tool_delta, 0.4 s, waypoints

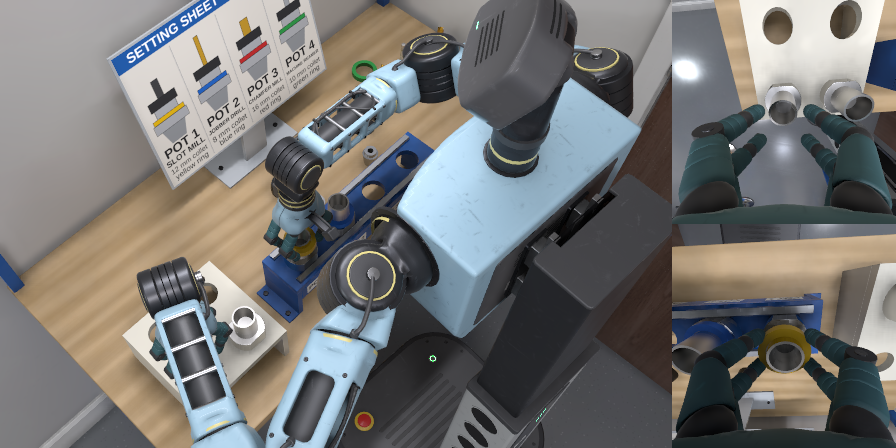R -59 1137 659, 0 100 0, -71 0 -70, 38, tips 19 -26 130, 19 28 131, -19 29 131, -19 -28 131. L -215 1095 433, 0 100 0, 74 0 67, 39, tips 19 28 131, 19 -28 131, -19 -28 131, -19 28 131. Base. Camera 1301, 0 86 52, 100 0 0

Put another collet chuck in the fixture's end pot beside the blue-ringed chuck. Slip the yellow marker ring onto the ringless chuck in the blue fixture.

R500500513500500500485t500508498i500484496m500485496r500516496 L500500500500500500501t500500500i500500499m500499500r500500500
